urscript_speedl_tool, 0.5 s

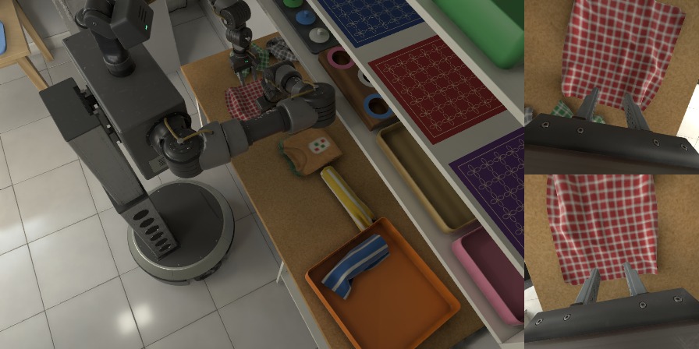R 59 1250 887, -4 97 23, 87 -8 49, 42. L -23 1249 1034, 16 97 -17, -89 7 -45, 44. Base. Camera 2175, 2 90 44, 100 -2 0

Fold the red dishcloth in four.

speedl(in_tool([-0.014, 0.002, 0.109, 0.13, -0.02, 0.05]), a=5) # right
rq_move(157) # right
speedl(in_tool([-0.022, -0.005, 0.109, -0.15, -0.01, 0.08]), a=5) # left
rq_move(157) # left
set_base([0.000, 0.000, 0.000])
